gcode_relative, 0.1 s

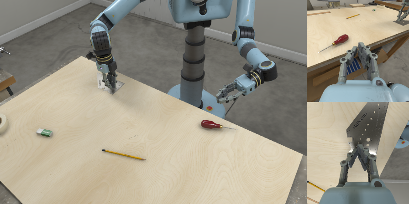R 420 -516 29, 1 0 -100, -76 65 -1, 0. L 633 -84 60, 27 -92 -27, -96 -28 0, 3. Camera 1296 -417 738, -72 7 -69, 15 99 -5

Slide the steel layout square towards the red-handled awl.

T1 G91 G1 X0.1 Y0.0 Z-3.6 A0.0 B0.0 C0.0 S0.1
T2 G91 G1 X0.0 Y0.0 Z0.0 A0.0 B0.0 C0.0 S6.3
